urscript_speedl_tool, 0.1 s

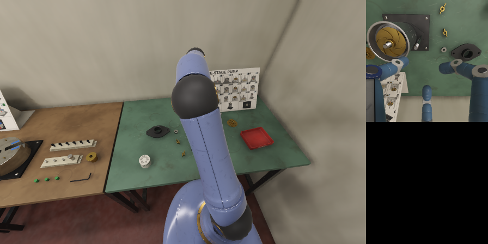R 46 495 545, -1 100 1, -93 -1 37, 56, tips 0 -45 146, 27 15 134, -28 16 135. Base. Head -9 49. Camera 1616, 0 75 66, 100 0 0

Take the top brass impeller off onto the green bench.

speedl(in_tool([-0.020, -0.179, 0.001, 0.00, 0.00, 0.00]), a=5)
rq_move(188)
set_thumb([0.000, 0.038, -0.034])
set_index([-0.009, -0.006, 0.000])
set_middle([0.012, -0.003, 0.001])
set_base([0.000, 0.000, 0.00])
set_head([0.00, 0.00])
